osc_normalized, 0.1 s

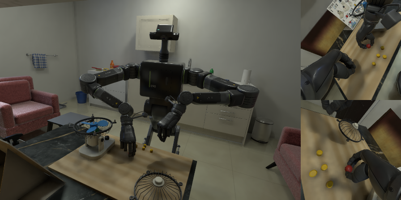R 442 -36 780, 0 0 -100, 85 53 0, 21, tips 16 28 124, 24 64 125, 6 63 126, -10 40 63, -21 39 57. L 408 119 878, 0 -1 -100, -81 59 0, 0, tips 15 -41 124, 24 -50 125, 6 -50 125, -9 -41 61, -21 -40 55. Base. Camera 1086 239 1267, -92 -27 -28, -30 95 6

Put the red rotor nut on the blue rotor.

[-0.001, 0.000, 0.052, -0.001, 0.002, 0.014, 0.88, 0.001, 0.008, 0.001, 0.000, 0.000, 0.000, 0.001, -0.011, -0.003, 0.000, 0.000, -0.008, 0.000, 0.000, 0.000, 0.000, 0.000, 0.000, 0.000, 0.000, 0.000, 1.00, 0.000, 0.000, 0.000, 0.000, 0.000, 0.000, 0.000, 0.000, 0.000, 0.000, 0.000, 0.000, 0.000, 0.000, 0.000, 0.000, 0.000, 0.000]
